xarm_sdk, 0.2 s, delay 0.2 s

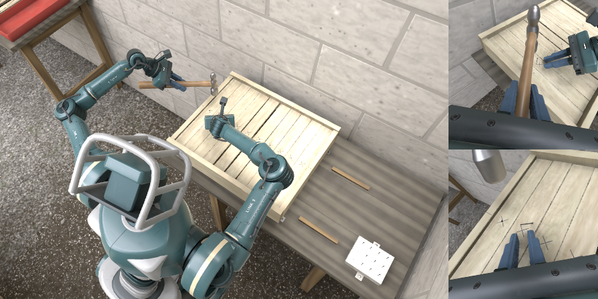R 547 161 140, 53 47 -70, 65 -76 -2, 16. L 530 320 246, 42 -56 -71, -81 -58 -2, 20. Base. Camera -71 -399 1287, 38 34 -86, 60 -80 -5
right.set_servo_cartesian([546.8, 161.2, 139.8, -178.1, -45.2, 38.9])
right.set_gripper_position(127)
left.set_servo_cartesian([529.9, 319.9, 246.2, -178.7, -44.6, -55.3])
left.set_gripper_position(158)
base.move(0.0, 0.0, 0.0)

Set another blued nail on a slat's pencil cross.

right.set_servo_cartesian([522.1, 139.6, 155.5, -179.2, -54.8, 39.8])
left.set_servo_cartesian([520.6, 342.9, 257.7, -178.7, -45.3, -55.2])
left.set_gripper_position(0)
base.move(0.0, 0.1, 0.0)
